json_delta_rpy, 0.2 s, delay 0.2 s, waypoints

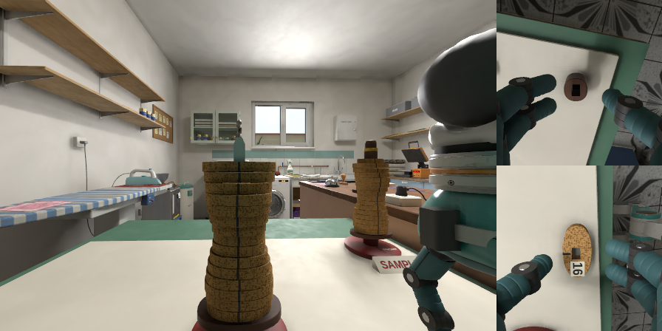R 327 -193 67, -2 -1 -100, -100 2 2, 46, tips 0 -32 145, 12 31 147, -12 31 146. L 326 408 71, -1 -1 -100, -15 99 -1, 40, tips 0 29 146, 12 -28 146, -12 -28 146. Base. Head -1 0. Camera 192 -2 233, 100 -2 0, -2 -100 0

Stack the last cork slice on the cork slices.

{"right": {"position": {"x": 4.9, "y": 7.7, "z": -32.2}, "rotation": {"roll": 0.0, "pitch": 0.0, "yaw": -2.6}, "grip": 0.36, "thumb": {"thumb_x": 0.0, "thumb_y": 0.2, "thumb_z": 0.5}, "index": {"index_x": 0.0, "index_y": 0.5, "index_z": 0.0}, "middle": {"middle_x": 0.0, "middle_y": 0.1, "middle_z": 0.0}}, "left": {"position": {"x": 0.3, "y": 0.2, "z": -0.1}, "rotation": {"roll": 0.1, "pitch": -0.2, "yaw": 0.0}, "grip": 0.32, "thumb": {"thumb_x": 0.0, "thumb_y": 0.1, "thumb_z": -0.8}, "index": {"index_x": 0.0, "index_y": -0.6, "index_z": 0.0}, "middle": {"middle_x": 0.0, "middle_y": -0.6, "middle_z": 0.0}}, "head": {"pan": 0.0, "tilt": -0.1}}
